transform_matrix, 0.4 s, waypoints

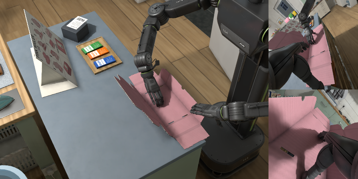R 516 -78 857, 1 2 -100, 6 100 2, 81, tips 13 -32 88, 18 110 89, 3 112 90, -11 111 88, -26 106 69. L 440 226 962, 5 -13 -99, -33 93 -14, 81, tips 12 31 90, 18 -109 90, 4 -110 91, -10 -110 89, -26 -104 71. Base. Camera 1077 806 2089, -30 -59 -75, -87 50 -5
right matrix: -0.998 0.062 0.014 0.516 0.062 0.998 0.020 -0.078 -0.013 0.020 -1.000 0.857; gripper: 0.081; thumb: 0.013 -0.032 0.088; index: 0.018 0.110 0.089; middle: 0.003 0.112 0.090; ring: -0.011 0.111 0.088; little: -0.026 0.106 0.069
left matrix: -0.943 -0.328 0.048 0.440 -0.332 0.934 -0.132 0.226 -0.001 -0.140 -0.990 0.962; gripper: 0.081; thumb: 0.012 0.031 0.090; index: 0.018 -0.109 0.090; middle: 0.004 -0.110 0.091; ring: -0.010 -0.110 0.089; little: -0.026 -0.104 0.071
base: 0.000 0.000 0.000

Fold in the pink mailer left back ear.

right matrix: -0.998 0.058 0.003 0.514 0.058 0.998 0.001 -0.080 -0.003 0.001 -1.000 0.845; thumb: 0.012 -0.026 0.093; index: 0.018 0.110 0.090; middle: 0.004 0.089 0.099; ring: -0.010 0.112 0.087
left matrix: -0.959 -0.280 0.026 0.475 -0.282 0.955 -0.088 0.247 0.000 -0.092 -0.996 0.937; thumb: 0.013 0.031 0.089; index: 0.018 -0.110 0.089; middle: 0.004 -0.110 0.092; ring: -0.010 -0.111 0.088; little: -0.026 -0.105 0.070
